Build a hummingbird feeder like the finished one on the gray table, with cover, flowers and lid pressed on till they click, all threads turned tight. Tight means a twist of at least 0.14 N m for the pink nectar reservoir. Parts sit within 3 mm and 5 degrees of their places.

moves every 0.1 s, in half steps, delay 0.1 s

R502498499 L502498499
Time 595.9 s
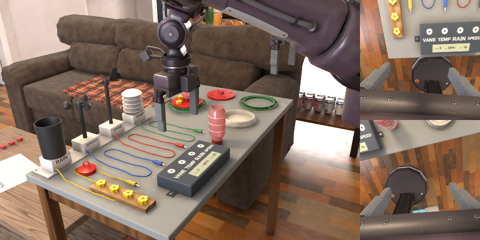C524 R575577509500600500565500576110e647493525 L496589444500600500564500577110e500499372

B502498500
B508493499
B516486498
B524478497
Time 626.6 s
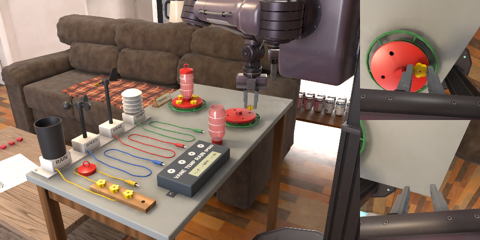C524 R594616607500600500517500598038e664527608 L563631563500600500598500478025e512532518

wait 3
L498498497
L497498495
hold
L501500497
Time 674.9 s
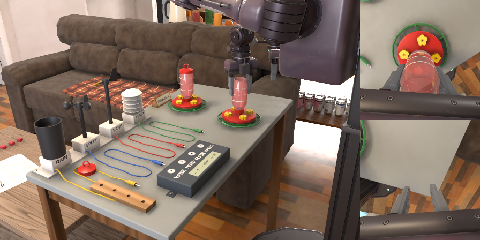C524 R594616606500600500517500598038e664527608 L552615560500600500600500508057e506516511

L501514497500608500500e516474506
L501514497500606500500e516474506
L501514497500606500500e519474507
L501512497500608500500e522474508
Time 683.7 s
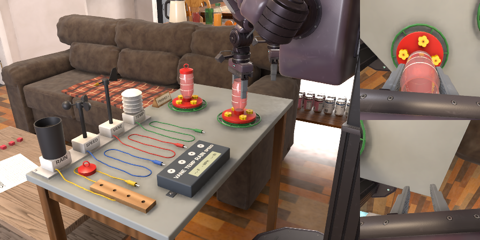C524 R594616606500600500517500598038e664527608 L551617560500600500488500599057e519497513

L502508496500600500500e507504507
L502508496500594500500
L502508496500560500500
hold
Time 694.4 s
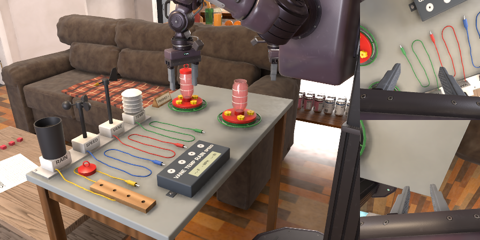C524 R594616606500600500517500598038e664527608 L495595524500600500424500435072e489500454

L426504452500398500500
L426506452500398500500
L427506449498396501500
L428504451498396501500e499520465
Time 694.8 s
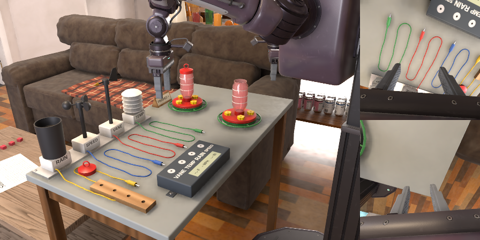C524 R594616606500600500517500598038e664527608 L479597513501600500492500400072e487506443

L428504454501398502500e502514470
L428504454501398502500
L428506451498398501500
L428506451498398501500
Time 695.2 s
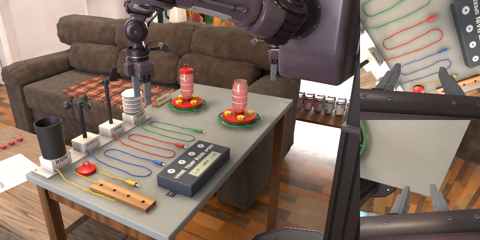C524 R594616606500600500517500598038e664527608 L462598503500600500565500424072e488510436

L428504454500396500500
L428504454500396500500e498512497
L428504451500398500500e498506501
L429504453498398501500
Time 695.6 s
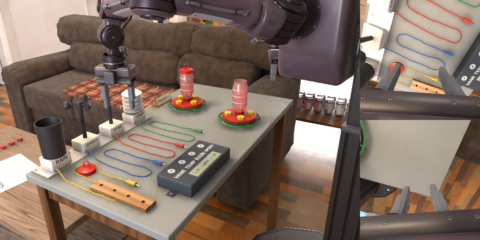C524 R594616606500600500517500598038e664527608 L446599493501600500600499493072e488513434

L429506453498396501500
L429510456499398503500
L431522456501400502500
L439538461501408502500e487520532
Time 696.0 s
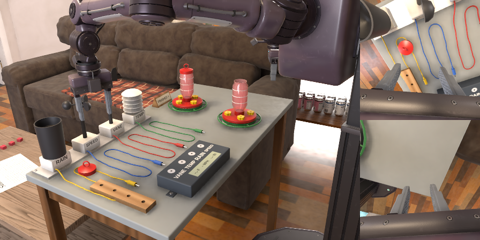C524 R594616606500600500517500598038e664527608 L430602483500600500576500565072e486517437

L455568467500444500500
L470590479498482501500
L486600490
L499594498501502502500
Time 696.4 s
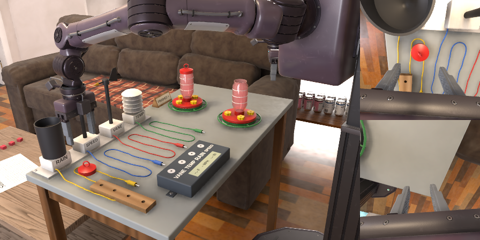C524 R594616606500600500517500598038e664527608 L422621478501600499557500582072e483525444

L504572500
L504546500
L502520499
L503504501
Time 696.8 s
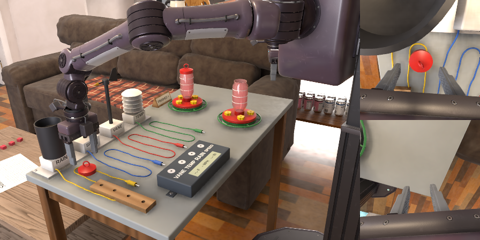C524 R594616606500600500517500598038e664527608 L422632478500600500557500582072e483531446

hold
hold
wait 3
L504496500
L506496501
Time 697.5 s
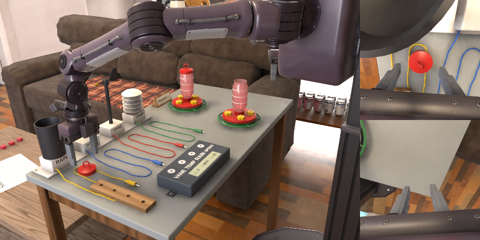C524 R594616606500600500517500598038e664527608 L422632478500600500557500582072e483531446

hold
hold
hold
L502516499
L503532498
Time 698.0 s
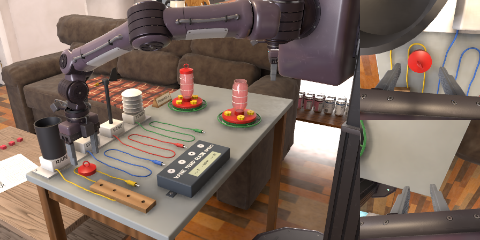C524 R594616606500600500517500598038e664527608 L423632478500600500557500582072e483531446

L504538500
L503538501
L502530499
L503520498
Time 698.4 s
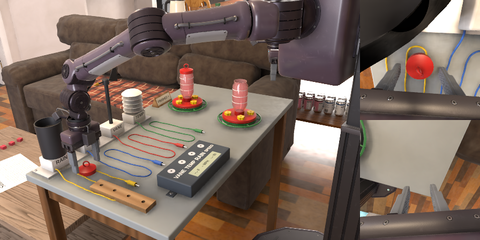C524 R594616606500600500517500598038e664527608 L423641478500600500557500582072e482536449

L503510501
hold
hold
L502496499500500500460
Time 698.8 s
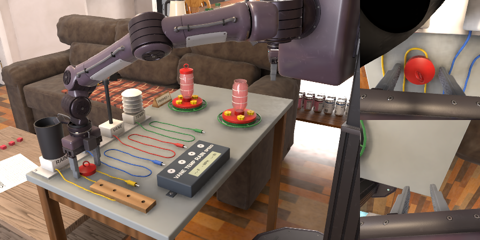C524 R594616606500600500517500598038e664527608 L423643478500600500557500582072e482537449

L503496498500500500460
L503498498500500500460
hold
L502498499500500500460
L502498499500500500490
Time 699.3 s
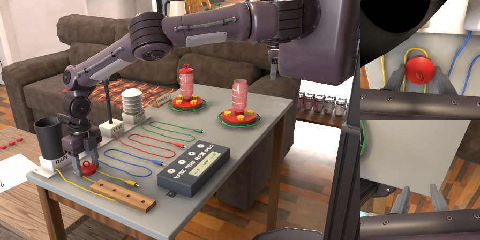C524 R594616606500600500517500598038e664527608 L423643478500600500557500582052e482537449

L502498499500500500490
L502498499500500500490
L503498498500500500490
L504498500500500500490
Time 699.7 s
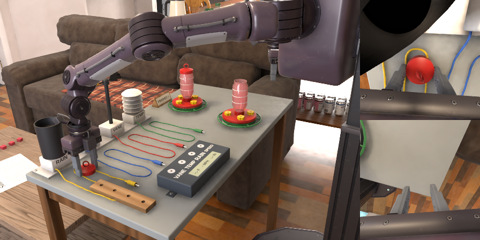C524 R594616606500600500517500598038e664527608 L423643478500600500558500582051e482537450

hold
hold
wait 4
L504472500500502500500
L509446503500506500500
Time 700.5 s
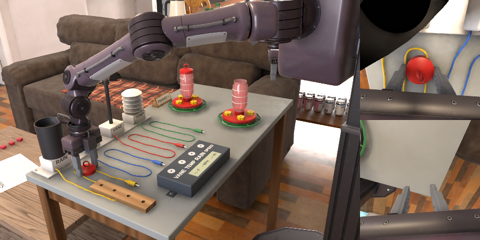C524 R594616606500600500517500598038e664527608 L423643478501600500558500582051e482536449

L535436521500512500500
L567444538499518498500
L585454550499522498500
L591466556501522497500
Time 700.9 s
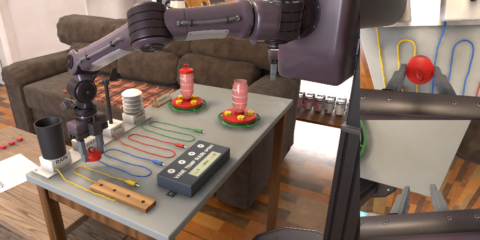C524 R594616606500600500517500598038e664527608 L432630484501600500566500575051e484529440

L592470558500522496500e502482492
L592472558500522496500e499484503
L592472558501522497500e498486508
L592470555501524497500e497486518
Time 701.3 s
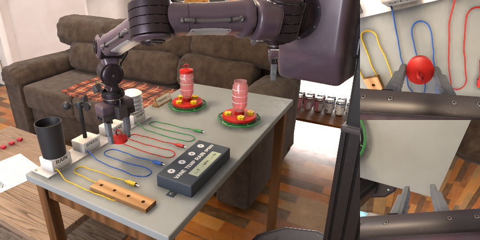C524 R594616606500600500517500598038e664527608 L452624497502600499578499563051e484525438

L592470555501524497500
L592472555500522496500
L592470558501522494500
L591472556502522496500
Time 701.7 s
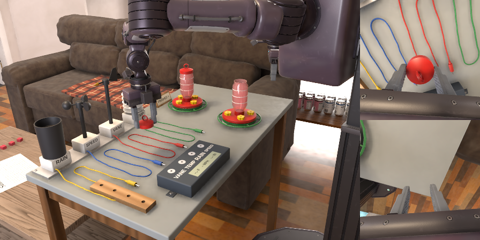C524 R594616606500600500517500598038e664527608 L472618510504600499588497548051e483523444

L591472556501522497500e495474551
L592470555501522497500e499462565
L591470556501522497500e501466564
L591472556502522496500
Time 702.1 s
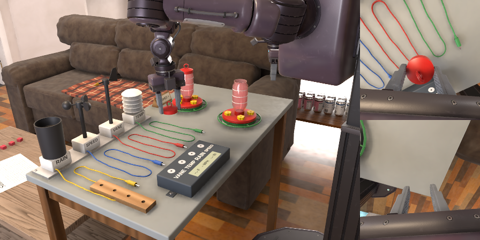C524 R594616606500600500517500598038e664527608 L492612522506600499594495533051e483517456

L591470556502522496500e509476573
L591470553502522496500e516464577
L590470554502522496500e521466577
L591472556502522496500
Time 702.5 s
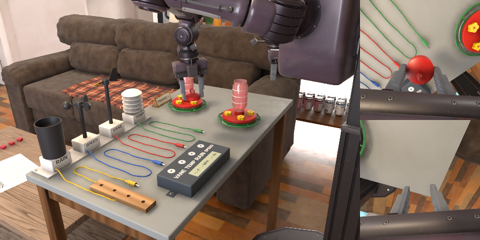C524 R594616606500600500517500598038e664527608 L512605535508600498598492516051e486510472

L591470556502522496500
L590470554502522496500
L590472554502522496500
L590474554502522496500e544486576
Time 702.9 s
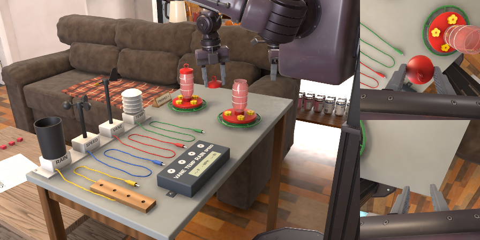C524 R594616607500600500517500598038e664527608 L532599548510599498599490499051e493508489

L586480552503520498500e548486571
L577490546503518498500
L553506530502512499500
L528520513502506499500
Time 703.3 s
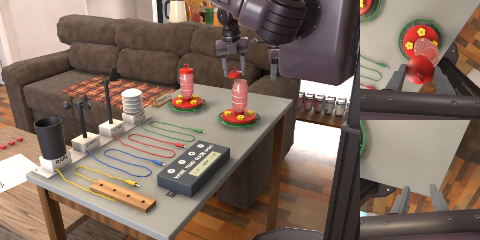C524 R594616607500600500517500598038e664527608 L549596559511599498598488484051e502506502

L509516503
hold
hold
hold
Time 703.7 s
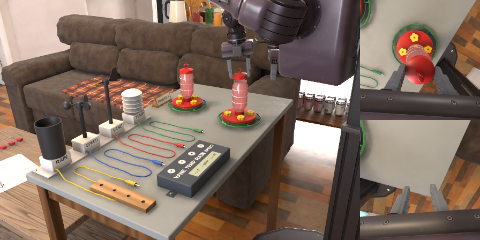C524 R594616606500600500517500598038e664527608 L551599561512599498598488483054e502508503

hold
hold
hold
hold
hold
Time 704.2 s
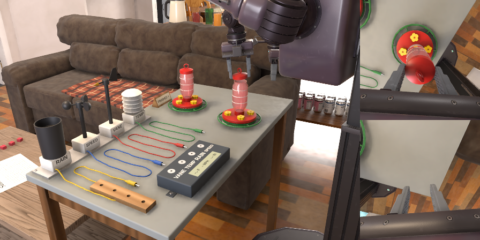C524 R594616607500600500517500598038e664527608 L551599561512599498598488483055e502508504

hold
hold
L500500496
L498500494
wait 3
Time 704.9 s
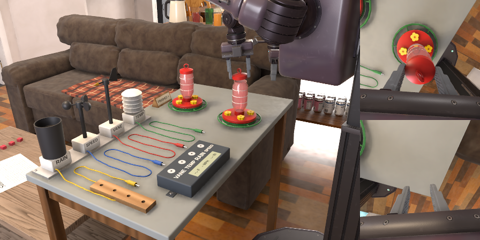C524 R594616607500600500517500598038e664527608 L551599560512599498598488483055e502508503

L501506497
L498512497
L498510497
L501506497
L505502497
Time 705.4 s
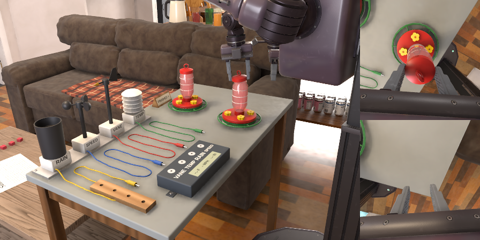C524 R594616607500600500517500598038e664527608 L551601560512599498598488483055e502509503

L508500495
L507500496
L505502497
L505504497
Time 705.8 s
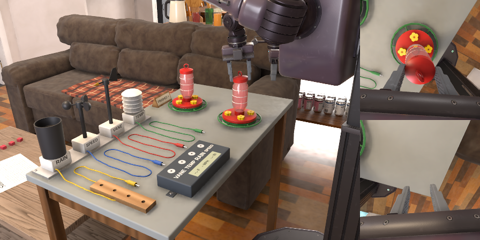C524 R594616607500600500517500598038e664527608 L552602560512599498598488483055e502510504

L502506496
L502504496
hold
hold
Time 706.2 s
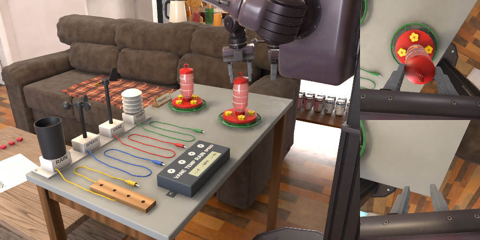C524 R594616607500600500517500598038e664527608 L553603560511599498598488483055e502510504

L501500497500500504500
L501502497501500509500
L499502498503500512500
L499502498503500512500
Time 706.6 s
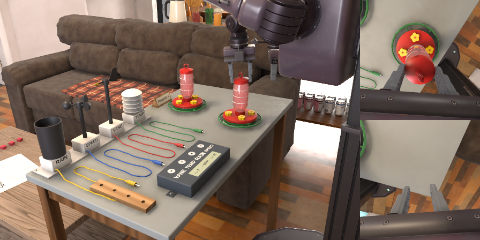C524 R594616607500600500517500598038e664527608 L553603560507600499598493483055e504509506

L498502497502500511500
L498504497503500508500
L501508497
L501514497
